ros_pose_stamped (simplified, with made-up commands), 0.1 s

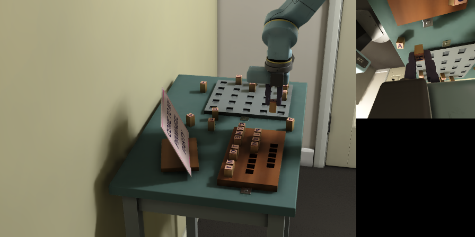R 496 37 902, 0 0 -100, 100 1 0, 16. Camera 405 1307 1516, 24 -85 -47, -97 -25 -4
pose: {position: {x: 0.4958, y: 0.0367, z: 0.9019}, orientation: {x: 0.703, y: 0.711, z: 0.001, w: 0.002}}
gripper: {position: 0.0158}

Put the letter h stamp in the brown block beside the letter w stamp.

pose: {position: {x: 0.5036, y: 0.0890, z: 0.9013}, orientation: {x: 0.703, y: 0.711, z: 0.001, w: 0.001}}
gripper: {position: 0.0063}
